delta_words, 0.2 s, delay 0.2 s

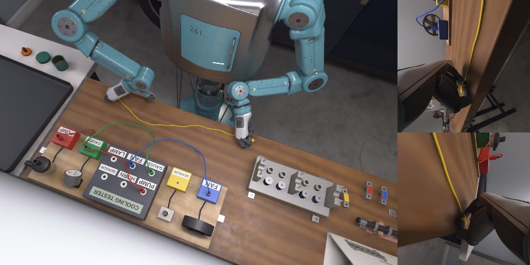R -328 925 585, -38 74 55, -82 0 -57, 3, tips 18 33 106, 18 59 108, 7 43 66. L 251 926 367, 63 75 -22, 33 0 94, 3, tips 18 -34 106, 19 -59 107, 7 -44 66. Base. Camera 927, 4 92 40, 100 -4 0

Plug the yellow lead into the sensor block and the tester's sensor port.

R right 1 up 39 near 15 tipnear 13 cw 4 tipright 4 close 3t500504498i501495498m500500497 L left 10 up 34 near 8 tipnear 1 ccw 4 tipleft 13 close 3t499499499i500504498m500499496 B500500500
